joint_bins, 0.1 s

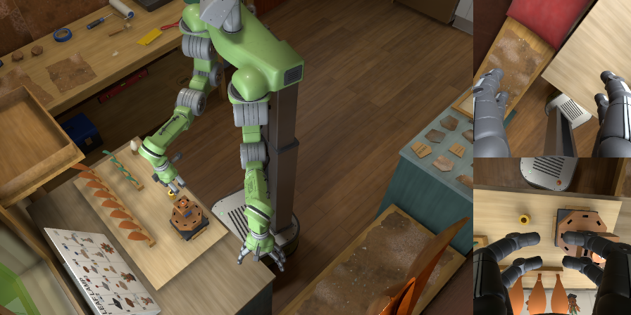R joints -41 -9 85 33 65 -148 -7, 387 102 195, -11 1 -99, -33 94 5, 26, tips 18 -21 130, 18 21 131, -18 21 130, -18 -21 130. L joints 65 -43 87 71 133 130 -152, 236 535 189, 8 18 -98, 77 -64 -5, 126, tips 18 74 147, 18 -74 147, -18 -74 147, -18 74 147. Torso joints 821. Base. Camera 502 1039 1540, -23 -56 -80, -88 46 -6

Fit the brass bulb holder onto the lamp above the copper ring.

132 121 117 145 119 134 105 50 128 129 127 128 126 127 128 127 127 128 129 127 128 128 128 128 128 128 128 255 128 128 128 128 128 128 128 128 128 128 128 128 128 128 128 128
